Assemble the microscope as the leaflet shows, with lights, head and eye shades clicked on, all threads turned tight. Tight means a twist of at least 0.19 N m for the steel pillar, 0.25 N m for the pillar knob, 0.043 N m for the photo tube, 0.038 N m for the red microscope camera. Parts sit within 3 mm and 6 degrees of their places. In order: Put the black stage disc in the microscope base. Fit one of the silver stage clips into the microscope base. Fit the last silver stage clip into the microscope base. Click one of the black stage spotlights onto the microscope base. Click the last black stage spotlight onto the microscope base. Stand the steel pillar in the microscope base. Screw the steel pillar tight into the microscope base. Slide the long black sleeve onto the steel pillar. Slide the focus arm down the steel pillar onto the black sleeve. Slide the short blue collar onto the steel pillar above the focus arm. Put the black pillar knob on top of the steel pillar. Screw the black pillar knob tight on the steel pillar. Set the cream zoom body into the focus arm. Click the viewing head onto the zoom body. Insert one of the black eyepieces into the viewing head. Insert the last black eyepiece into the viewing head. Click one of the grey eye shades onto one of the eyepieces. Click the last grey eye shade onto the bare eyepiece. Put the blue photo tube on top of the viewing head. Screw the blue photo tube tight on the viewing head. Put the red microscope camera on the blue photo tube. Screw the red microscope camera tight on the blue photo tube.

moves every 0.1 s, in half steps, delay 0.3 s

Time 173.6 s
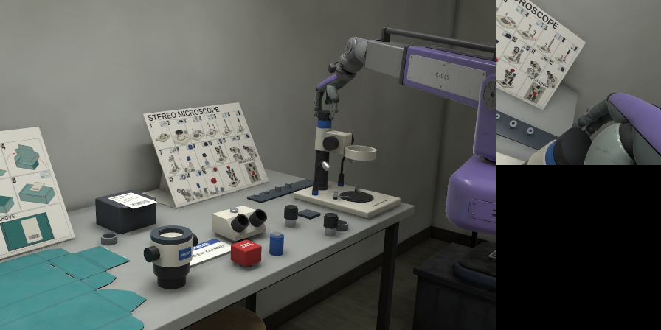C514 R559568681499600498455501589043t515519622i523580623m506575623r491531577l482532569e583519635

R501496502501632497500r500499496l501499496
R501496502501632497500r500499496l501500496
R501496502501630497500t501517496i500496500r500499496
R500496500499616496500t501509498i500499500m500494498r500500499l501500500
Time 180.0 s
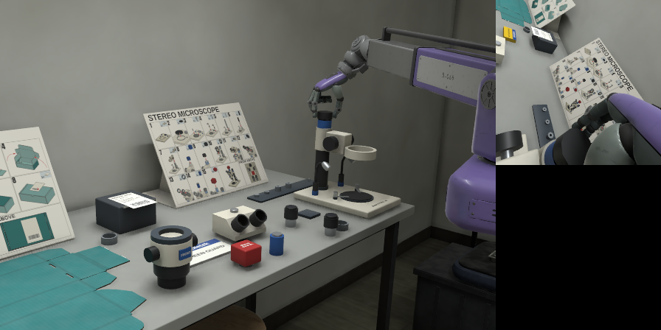C514 R558568681500600500400500501044t515518622i523580623m507575624r492531578l482532570e592519660

R501498497500552500500t500499500
R501498497500586500500t500499500i500496500m500499500
R499498496500612500500i500493500
R501498497502626499500t501502500i500497500
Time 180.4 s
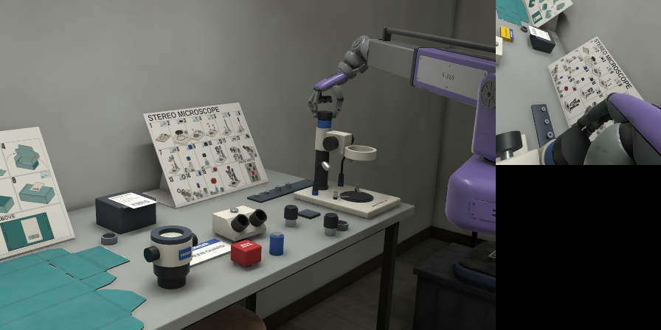C514 R559568681500600500400500507042t515519622i523578623m507577623r492531578l482532570e593519659

R501498497502630499500t502509498i500496499m499497499r500499498l501500499
R501498497502630499500t502515497i499493499m499494499r500499496l501499496
R500496500503628498500t502517496i499491499m500493498l502499496
R500496500503630498500r500499496l502499496
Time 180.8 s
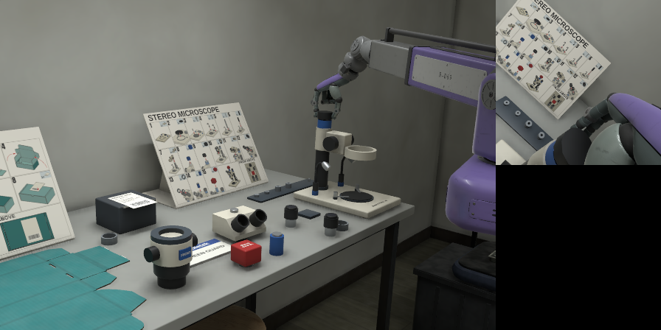C514 R559568681500600498428501569043t514517622i524575623m507576623r492531578l482532570e589519641

R500496500503630498500i498490499m500493499r500499496l502500496
R500496500502630496500i498491499r500499496l501499496
R501496502501630497500r500499496l501499496
R501496502501630497500r500499496l500499496
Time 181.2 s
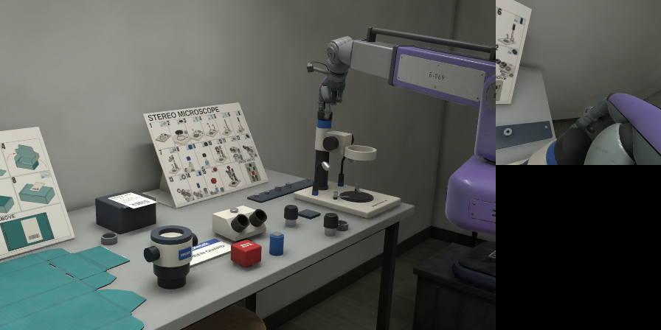C514 R558568681499600499508502600039t515520622i525575623m506575622r492530574l483531566e571519631

R501496502501626497500t502512497i499494499m500495498l500500498
R500496500498606497500t501505500i500498500m500499500r500500501l500500501
R502496499498580497500t501500500i500501500m500501500r500501503
R503496501499544498500t501500500i500501500r500501502l500500502
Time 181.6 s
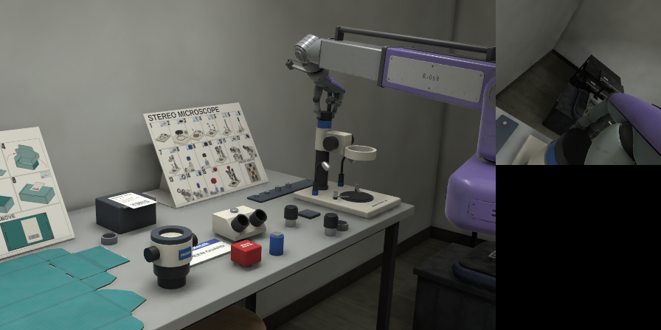C514 R558568681498600500582501557039t514519622i524574623m506574623r492529570l484530560e551519640

R502496499499514498500t501499500i500501500m500501500
R502498499497480499500i500502500m500501500
R501498497500450500500t501497500i500503500m500503500
R503498498500414500500t500495500i500506500m500506500r500500502l500500503
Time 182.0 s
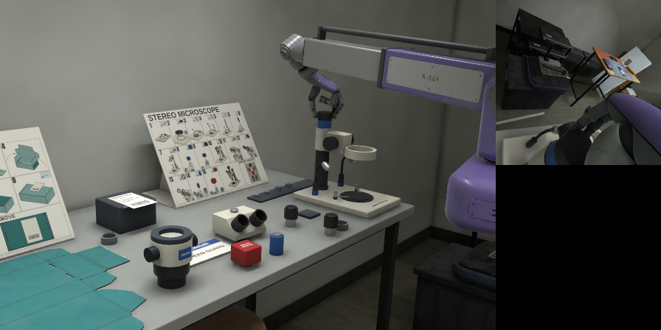C514 R558568681500600501600500503042t514518622i524576623m506576623r492529571l483530561e544519654

R502498496500388500500m500505500r499501503l500500504
R503498498500374500500t500498500i499503500r499501503l499502507
R502496499501370502500r499501503l499502505
R502496499502368503500r500501503l499502504
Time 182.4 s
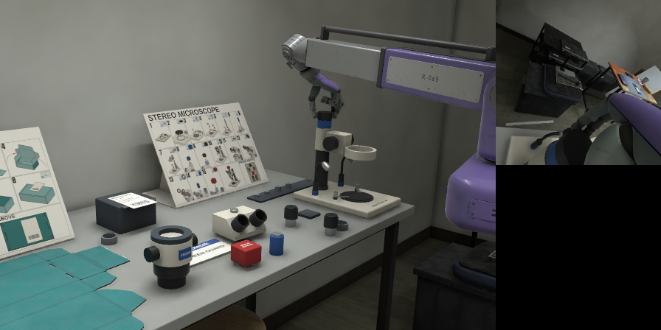C514 R558568681500600500594500533048t515515622i524579623m506579623r492530572l483530562e546519647

R503496498502370503500
R503496498502370503500l500501502
R502496499502372503500i500499500
R503496501502370503500
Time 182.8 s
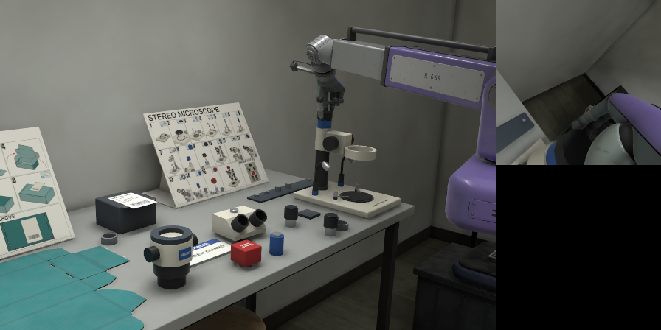C514 R558568681501600498535501594053t515513622i523582623m506582623r491531577l482532568e564519632

R503496501502370503500
R503496501501370504500
R501496502498374504500t500501500i500501500m500498500l500500501
R501496502498394504500t500505500i500497500m500495500
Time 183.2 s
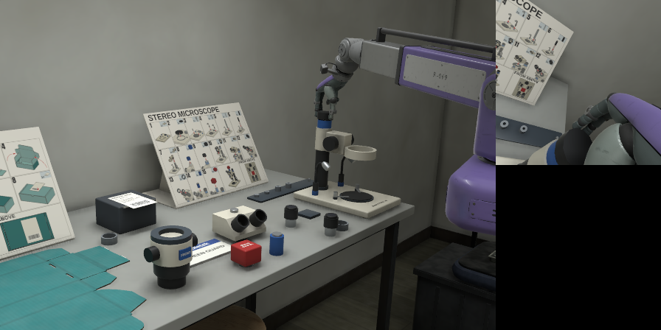C514 R558568681502600499449502586053t515513622i523582623m506582623r491532578l482533570e583519636

R501496502499426503500m500494500
R502498499499480503500m500494500
R501498497498534501500i500498500m500494500
R502498496498582501500i500496500m500499500
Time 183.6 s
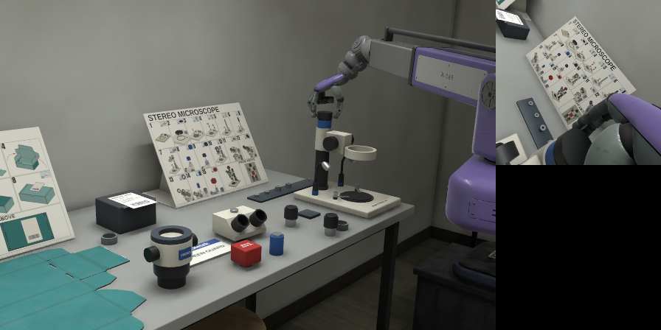C514 R558568681501600500402501520050t515515622i523581623m506580623r491532578l482532570e592519654

R501498497500612500500t500501500
R501498497500626500500t500503500i500494500
R501498497502630499500t501503499i500497499m500497499
R500496500502630499500t502509498i499494499m500493498r500499498l501500499
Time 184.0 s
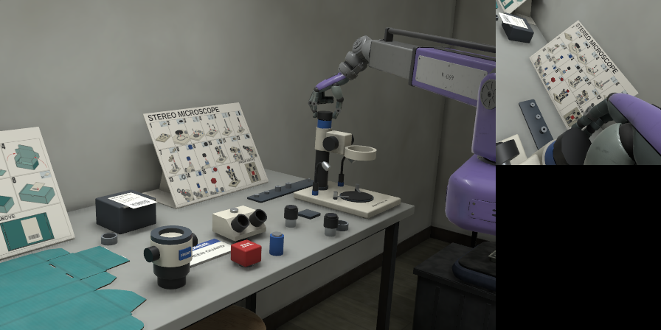C514 R558568681500600500406500533043t515518622i523577623m506575624r491532578l482532570e592519651

R500496500503630498500t502514497i499492499m500491498r500499496l502499496
R500496500503628498500t502515497i499491499m500490498
R500496500503630498500m500492498r500499496l502499496
R500496500503630498500r500499496l501499496
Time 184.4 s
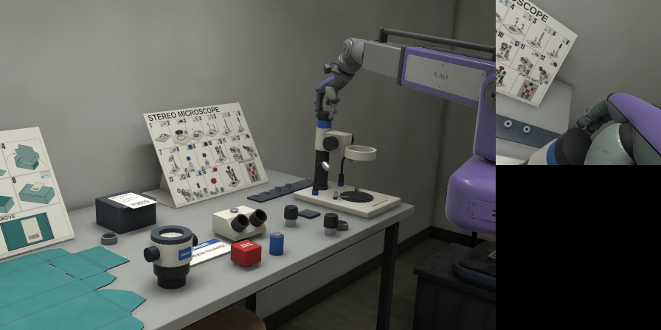C514 R558568681500600498465502594041t515519622i524575623m506575623r491531578l482532570e581520634

R500496500501630497500r500499496l501499496
R500496500501630497500r500499496l501499496
R500496500501628497500t501511497i499494499m500494498
R500496500499606496500t501504500i500498500m500498500r500500501l500500501
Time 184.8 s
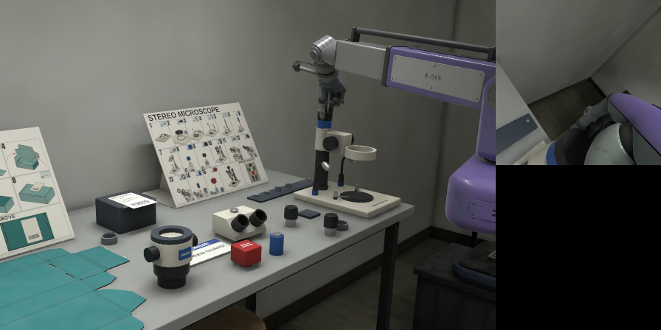C514 R559568681499600500550501586039t515519622i524574623m507574623r492530573l483531564e561520633

R500496500498578497500t501500500i500501500m500501500r500501502
R502496499499546498500t501499500
R502496499500516500500t501499500i500501500l500501501
R502496499498480501500t500499500i500501500m500500499
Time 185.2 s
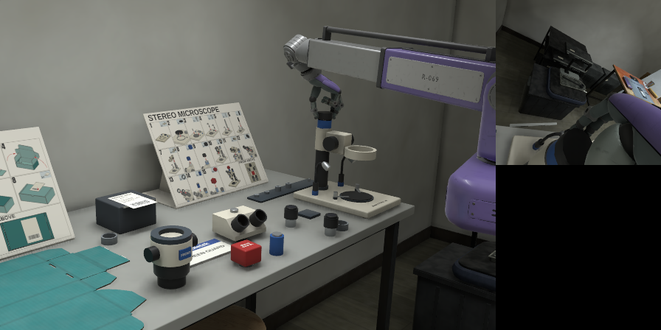C514 R558568681500600501598500521040t514519622i524574623m507574623r492529570l484530561e545520649

R502496499498448501500t500497500i500503500m500503500
R501498497500414500500t500495500i500505500m500507500r500500502l500500503
R501498497502388499500t500496500i499505500m500506500r500501503l499501505
R502498496502374499500m500503500l499501506
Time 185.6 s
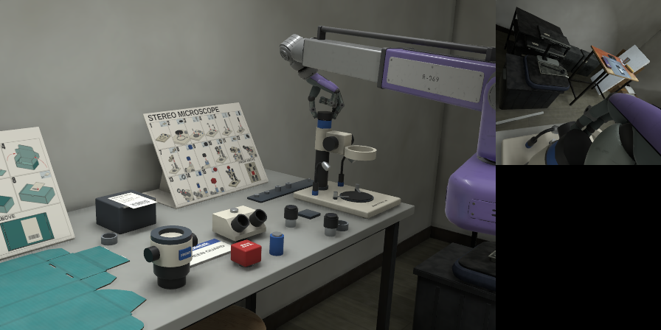C514 R558568681500600500600500507043t515518622i525576623m507576623r492530572l483531563e544519654

R503496498501370502500r499501503l500501505
R503498498501370502500t501500500l500501502
R503496498501370502500l500501502
R502496499502370503500
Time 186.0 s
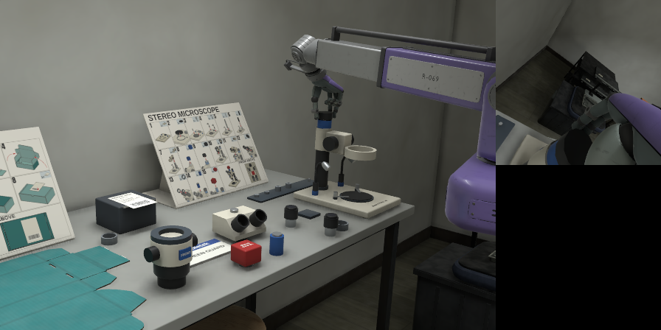C514 R558568681500600499572500570053t514513622i524581623m507582623r492531575l482531567e553520638

R503496501502372503500
R504496502502372503500
R503496501501370504500
R503496501501370504500
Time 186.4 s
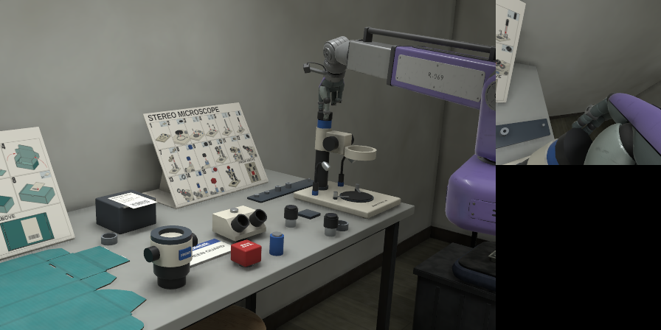C514 R558568681501600498491502600053t515513622i524581623m507582623r491532578l482532570e574520631

R501496502501374504500t500502500i500498500m500498500
R501496502498396504500t500505500i500495500m500495500
R501496502497422502500i500495500m500495500
R502498499498456501500i500495500m500495500
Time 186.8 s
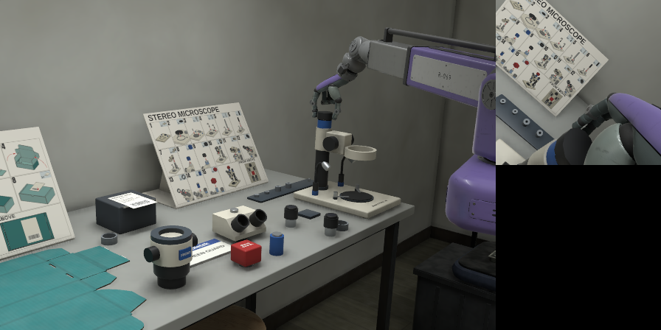C514 R558568681502600500417501556053t515513622i524581623m507582623r491532578l482532570e590520644

R502498499498482501500i500495500m500495500
R501498497498496501500i501500500m500494500
Rt500502500i500501500m500499500
Rt500504500
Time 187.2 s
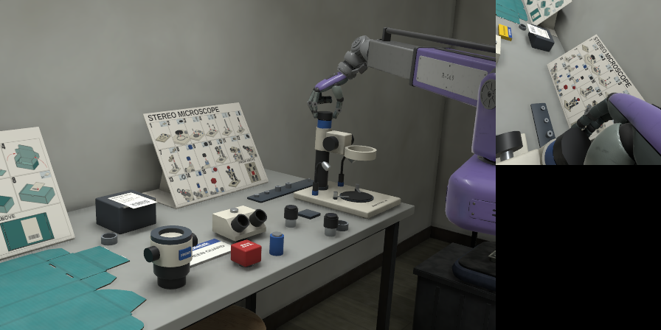C514 R558568681500600501400500503044t515518622i524577623m507577623r491532578l482532570e592519659

R503498498500514500500t500505499i499496500m499496499
R502498499500538500500t500509498i499493500m499491498r500499496l501499497
R501498497500568500500t501514497i499491499m499488497l502499496
R502498499500600500500m500489497r500499496
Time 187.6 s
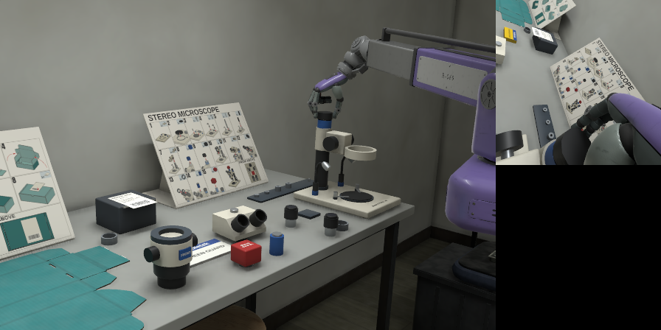C514 R558568681500600500400500501042t515519622i524577623m507575623r491532578l482532570e592519660

R503498498502620499500t502514497r500499496l502500496
R503498498502630499500r500499496l501500496
R501498497502628499500r500499496l501500496
R501498497502628499500r500499496l501500496
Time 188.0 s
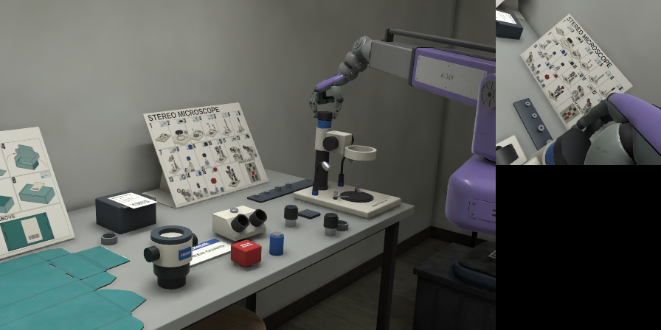C514 R558568681500600499409500542039t515520622i523575623m506574623r491531575l483531566e592520649

R501498497503628498500r500499496l501500496
R499498498503630498500r500499496
R499498498502630496500r500500496l500500498
R500498500501630497500r500500496
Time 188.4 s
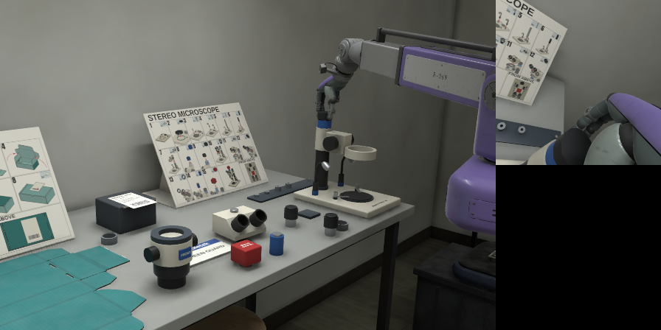C514 R559568681499600498475502597039t515520622i523575623m507574623r491529570l483531561e579520633

R500498500501630497500
R500498500501630497500r500500497
R498498501499618498500t501507499i500497500m500495499r500500499
R498498501499594498500t501500500i500501500m500501500r500500501
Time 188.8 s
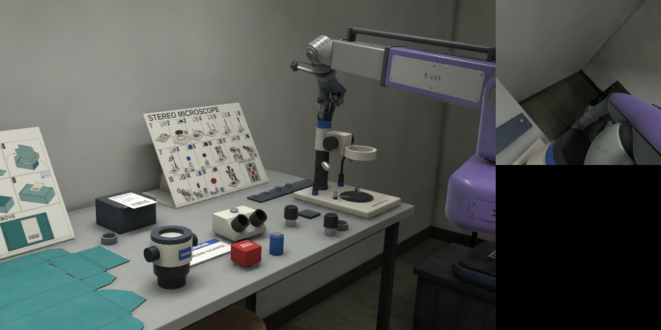C514 R559568681499600500559501580039t515520622i523575623m507574623r492529566l483531557e558520635

R500498500499562498500t501500500
R500498500499532498500t501499500i500501500
R500498500497496499500t501499500i500501500m500500499
R502498499497464499500t501499500i500502500
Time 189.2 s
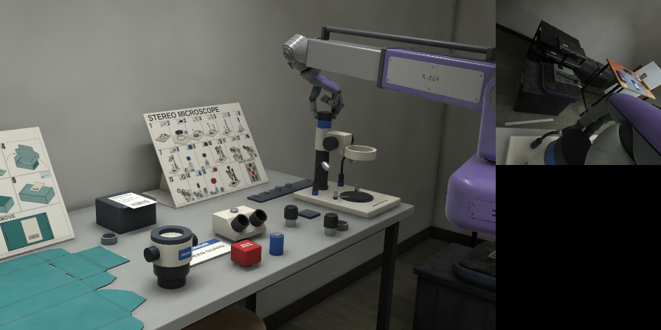C514 R559568681499600501599501515041t514519622i524575623m507575623r492529566l483531557e545519651

R501498497500430500500t501496500i500505500m500504500l500500501
R501498497500400500500i500505500m500506500r500501504l500500502
R502498496500380500500i500503500r500501506l500500509
R503496498501372502500m500502500r500500506l500500506
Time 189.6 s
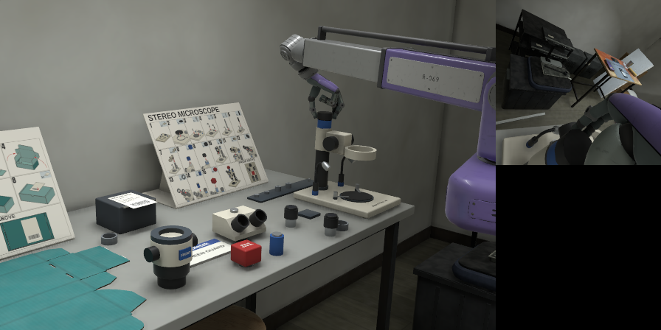C514 R558568681500600500599500512044t515518622i524577623m507576623r492529567l483531557e544520653

R503496498501370502500r500501503l499501505
R502496499504370502500r500501503l500500503
R503498498504370502500r500501503l500501502
R504496499502370503500r500501503l500501502
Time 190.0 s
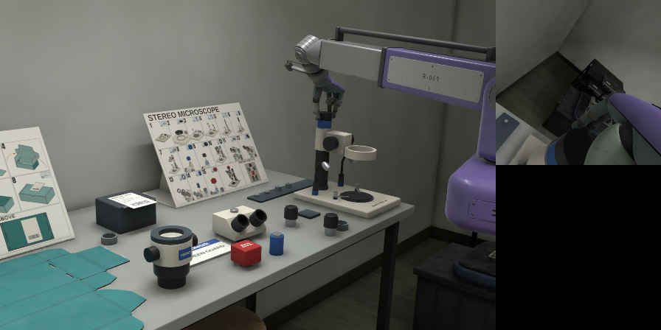C514 R558569681500600498564501577052t515514622i524581623m507582623r492529573l483531563e556520636

R503496501502370503500r499501503l500501505
R504496502501370504500
R503496501501370504500l500501502
R501496502499370503500l500501501
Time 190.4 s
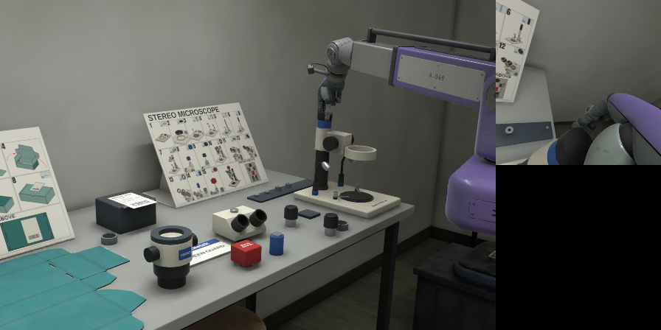C514 R558569681501600499480502598053t515514622i524581623m507582623r492530576l482532566e577520632

R501496502499384503500t500503500i500496500m500496500
R501496502498406504500t500505500i500495500m500495500l500500501
Ri500495500m500495500
R502498499498506501500i500495500m500495500
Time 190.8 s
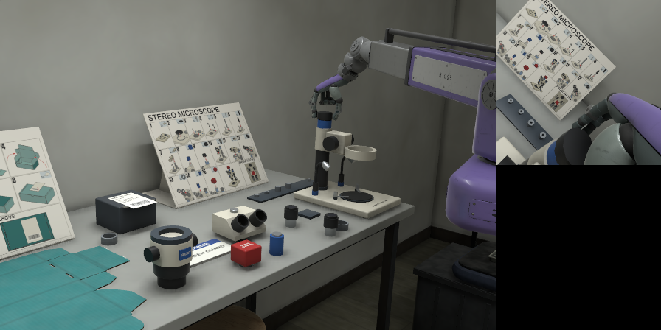C514 R559569681502600500412501547053t515514622i524581623m507582623r491531579l482532570e591520647

R501498497498560501500i500495500m500495500
R501498497500600500500t500501500i500501500m500498500
R501498497500622500500i500499500
R502498496502628499500t501507499i499496500m499496499r501499497l501500498
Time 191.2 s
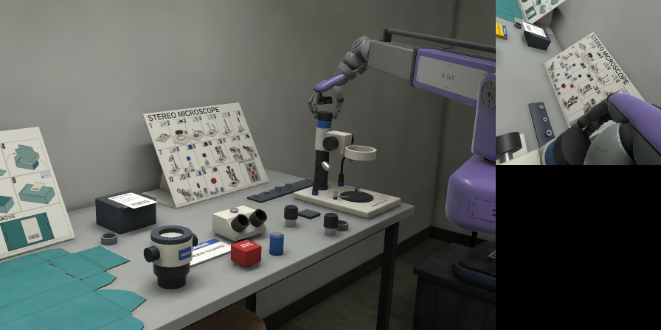C514 R558568681500600500401500512043t515518622i524576623m507576623r491531579l482532570e592520657

R501496497503630501500t502513497i499492499m499493498r501499496l501499496
R500496500504630499500t502513497i499491499m499492498r500499496l502499496
R500496500502630499500t502515497i499488499m500489498r500499496l501499496
R500496500502630499500r500499496l501499496
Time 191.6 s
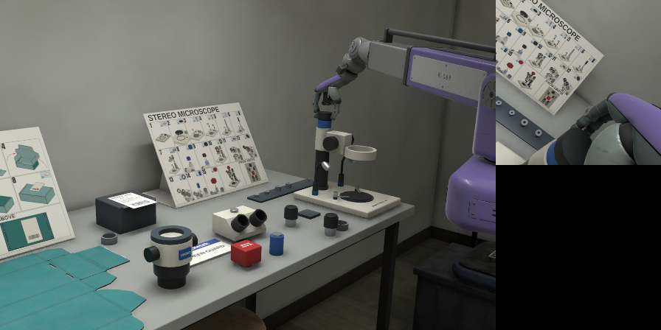C514 R559569681500600498436501577041t515519622i524576623m507575623r491531578l482532570e587520639

R500496500502632496500r500499496l501499496
R500496500502630496500i498491498r500499496l501500496
R500496500501630497500m500491497r500499496l501500497
R502496499499630498500t502516496r500499496l500500497
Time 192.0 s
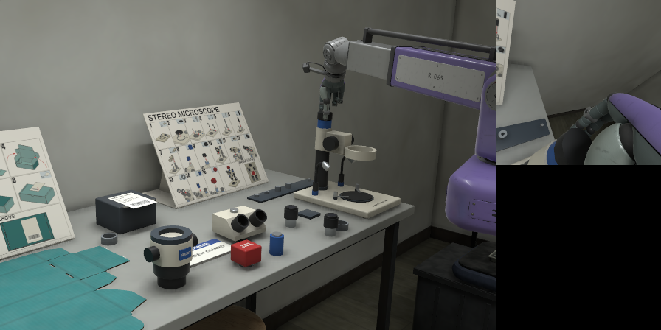C514 R558569681499600499519502598039t515519622i524574623m506573623r492530573l483531564e569520631

R500496500499616498500t501508499i500496500m500496499r500500499l500500499
R500496500498594497500t501500500i500500501m500500501r500501502l500500502
R500496500498562497500t501499500m500501500l500500502
R500496500499532498500t501499500i500501500l500500502
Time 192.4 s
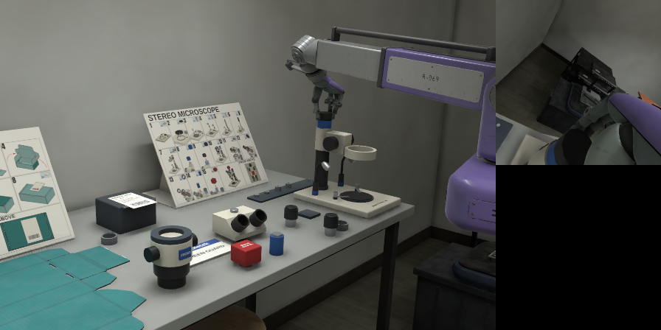C514 R559569681499600500588501547039t515519622i524573623m507573623r492529569l484530559e550520643

R501498497500498500500t500499500
R501498497500464500500t500498500m500500499
R501498497500430500500t500495500i500505500m500504500l500500501
R502498499500398500500t500494500i499507500m500509500r500501503l499501504
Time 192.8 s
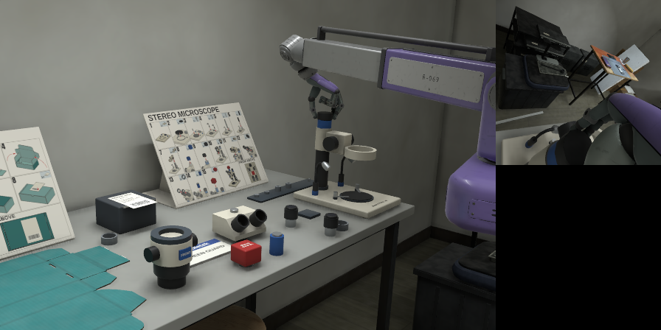C514 R558569681500600500600500501042t515518622i524575624m507575624r492529571l484530561e543520655

R503498498500380500500t500497500m500507500l499501505
R503496498500370500500m500502500r500501503
R503496498501370502500t500501500i500500499r500501503
R503496498503370501500l500501502
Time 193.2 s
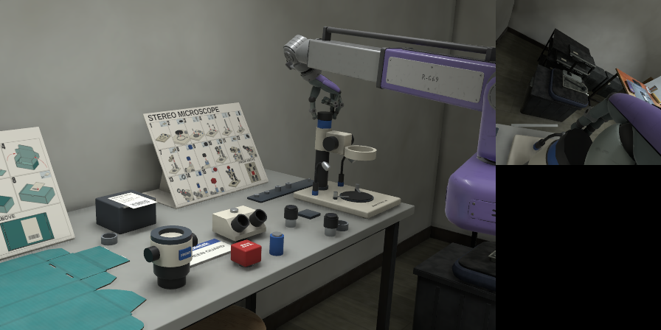C514 R558569681500600500591500542051t515513622i524580624m507580623r492530572l483531562e548520645

R503496498504372502500r499500502l500501505
R502496499502370503500
R503496501501372504500r500500501l500501502
R504496502501370504500l500500502
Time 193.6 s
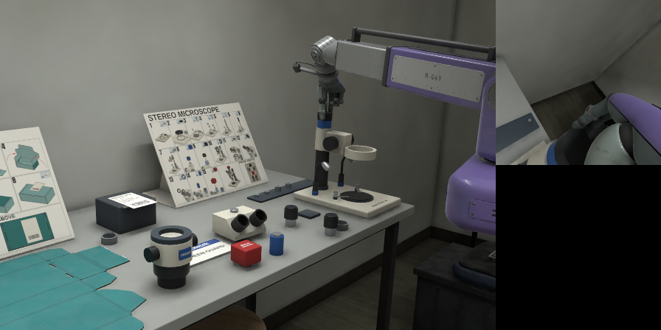C514 R558569681501600498525501597053t515513622i524582623m507582623r492531576l482532566e566520631

R504496502501370504500l500500501
R501496502501368504500
R501496502499384503500t500503500i500495501m500495500
R501496502499406503500t500505500i500493501m500494500
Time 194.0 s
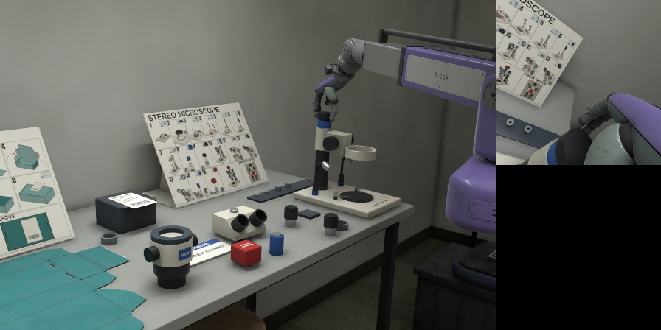C514 R558569681502600499440502580053t515513622i524582623m507582623r491531578l482532570e585520637

R502498499497440502500i500495500m500494499
R502498499497472502500i500499500m500494500
Ri500499500m500494500
Rt500502500m499500500
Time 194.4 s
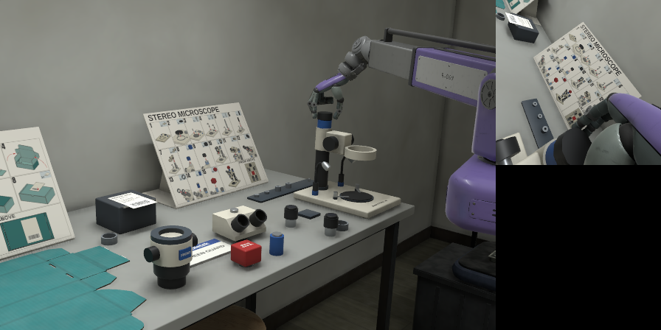C514 R558569681501600501401501514047t515516622i524577623m507578623r492531578l482532570e592520656

Rt500503500m500500499
R502498499500504500500t500505500
R501498497500524500500t500503499i500493499m500496499
R501498497500550500500t501508498i499490499m500492499r500499497l501500498
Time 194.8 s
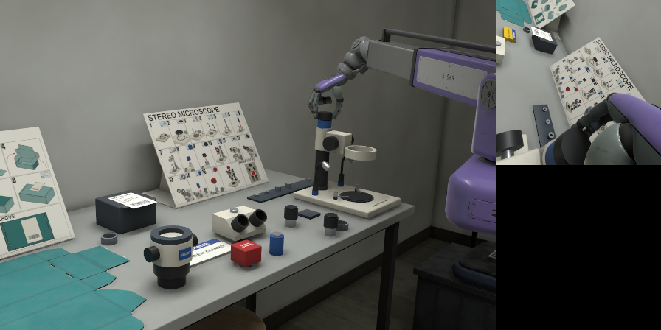C514 R558569681500600500400500501043t515518622i524577623m506576624r492531578l482532570e592520660

R501498497500586500500t502514496i499488498m499489497r500499496l501499496
R502498499502612499500t503516496r500499496l502499496
R502498496502626499500i499490499m499491498r500499496l502499496
R502498496502628499500m500492498r500499496l502500496
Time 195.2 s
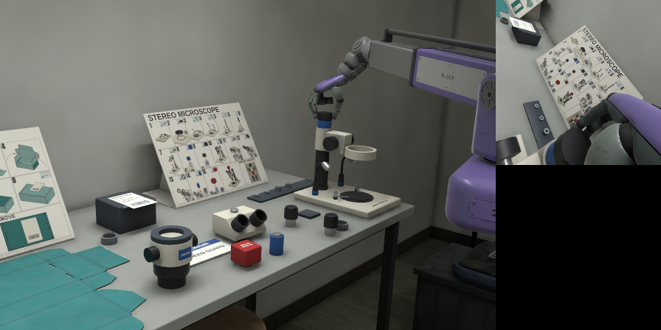C514 R558569681500600499403500524040t514519622i524575623m507574623r492531577l482532569e593520656

R502498496502630499500r500499496l501499496
R501498497502630499500m500491498r500499496l501499496
R499498498503630498500r500499496l500500497
R499498498502630496500r500499496l500500498
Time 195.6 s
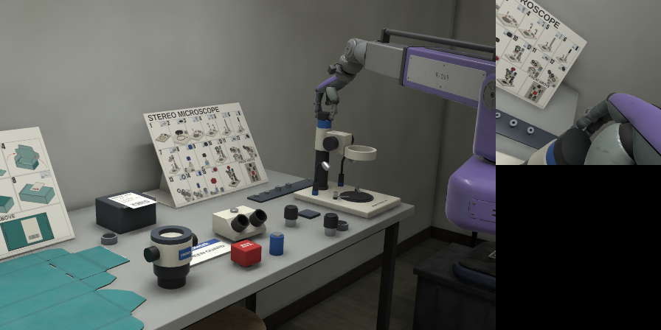C514 R559569681500600498454501589039t515520622i524575623m506574623r492529572l484531563e585520637

R499498498501630497500r500499496l500500498
R500498500501630497500
R498498501501630497500r500500497l500501499
R498498501499626498500t502512497i499493499m499494498
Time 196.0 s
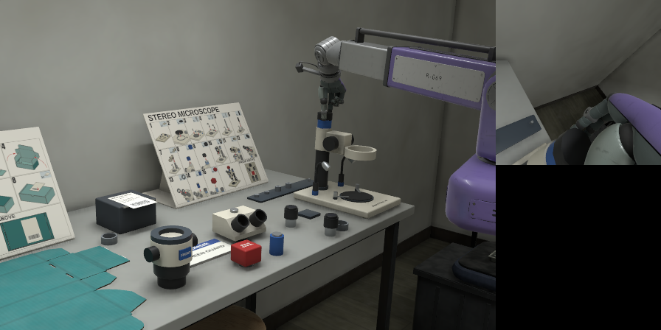C514 R559569681499600500540501592039t514520622i524574623m507574623r492528568l484530559e566520631

R498498501499606498500t501505500i500498500m500498500r500501500l500500501
R500498500498578497500t501500500i500501500m500501500r500500501l500499501
R500498500497546499500t502500500i500501500
R500498500497516499500t502499500i500501500m500501500
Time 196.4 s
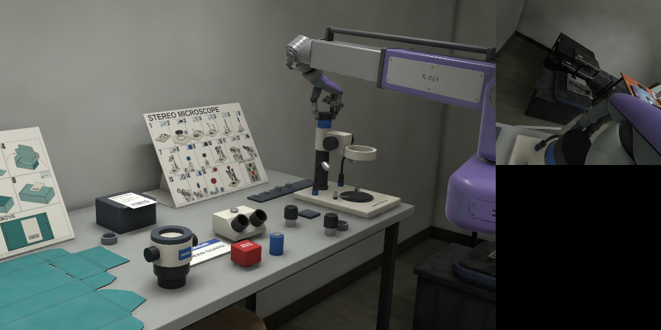C514 R559569681499600501596501528040t513519622i524574623m506574623r492528566l483531557e548520645

R499498498498480501500i500501500
R501498497500450500500t501497500i500503500m500502500
R501498497500414500500t500494500i500508500m500506500r500500503l500500502
R502498499500388500500t500496500m500506499r500500504l500501507
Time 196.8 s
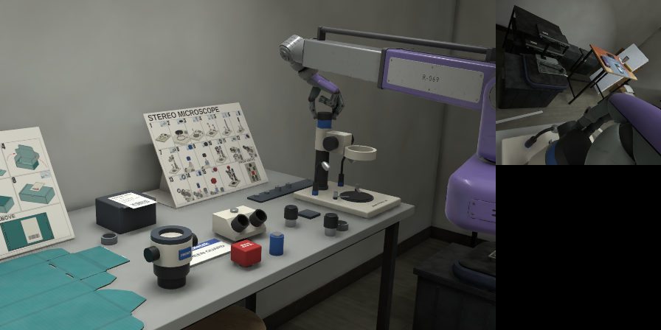C514 R559569681500600500600500503043t514517622i524576623m507576623r492528567l483530558e544520655

R503498498500372500500i500503500m500503500r499503506
R503496498503370501500r499503506l500501506
R501496497504372502500r499502505
R503496498502372503500i500499500l500501503
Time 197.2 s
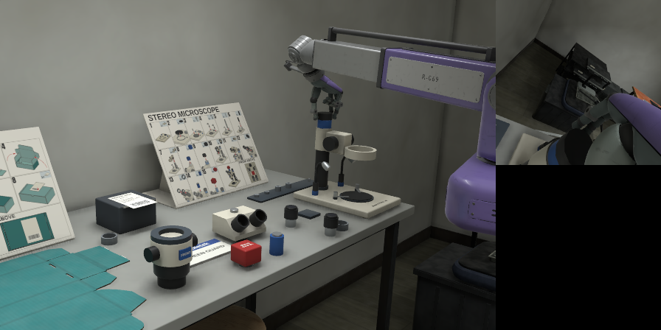C514 R558569681500600499579501561054t514513622i524583623m506582623r492528571l483530562e549520642

R503498498501370502500r500501502l500501503
R504496499501370502500t501501500
R503496501502370503500l500501502
R504496502501372504500l500501502
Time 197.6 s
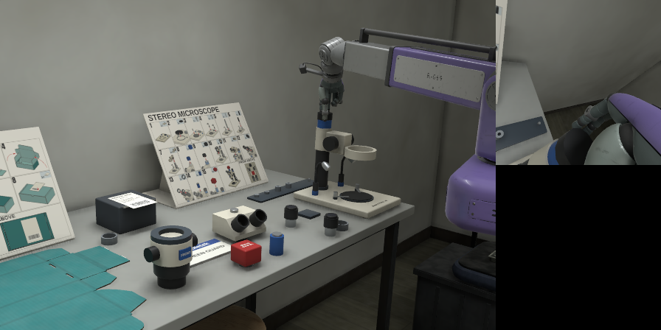C514 R558569681501600499502501600054t514513622i524582623m506582623r491531577l483531567e569520631

R501496502501370504500
R501496502498374504500t500501500i500502500m500497500
R501496502498394504500t500504500i500499500m500494500
R503496501498426504500m500494500l500500501
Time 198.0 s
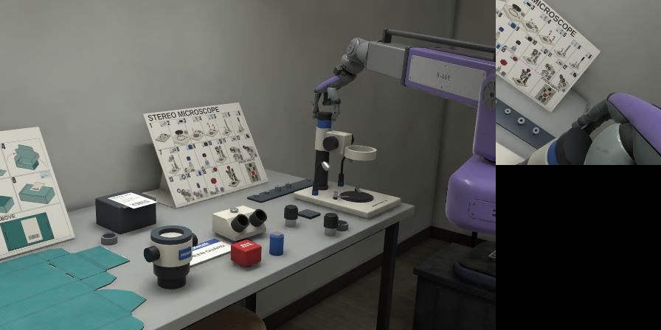C514 R559569681502600500424501565053t515514622i524582623m506582623r491532578l482532569e587520639

R502498499499480503500t500503500i500499500m500494500
R501498497498534501500i500499500m500494500
R501498497497582499500t500501500m500499499
R501498497500612500500t500502500
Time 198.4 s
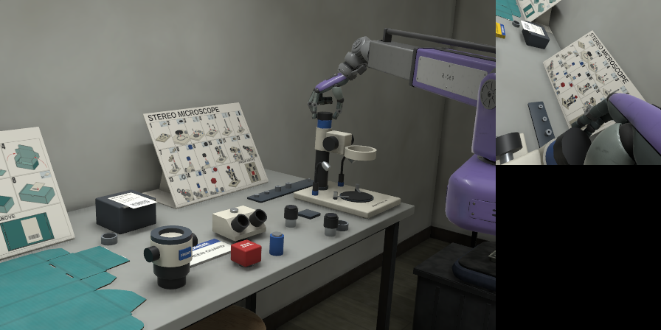C514 R558569681500600500400500507046t515517622i524581623m506576623r491532578l482532570e592520657

R501498497502626499500t500498500
R501498497503630501500
R502496499503632501500t500497500m500499500
R499496498502630499500t500501500i500504500
